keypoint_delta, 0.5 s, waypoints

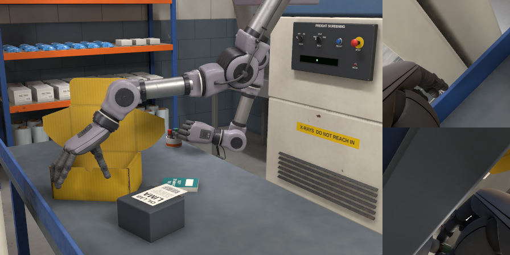R -55 444 1619, -77 -8 63, -60 -24 -76, 3, tips 15 33 124, 21 58 125, 5 44 63, -12 43 56, -28 40 51. L -266 391 1018, 0 100 0, 94 0 34, 96, tips 15 12 123, 26 -105 124, 5 -106 125, -16 -106 122, -40 -102 103. Base. Camera 505, 0 26 97, 100 1 0

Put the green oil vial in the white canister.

R500506500497499497503501504t503514496i499487495m500500500r500500500l500500500 L500500500 B500500500
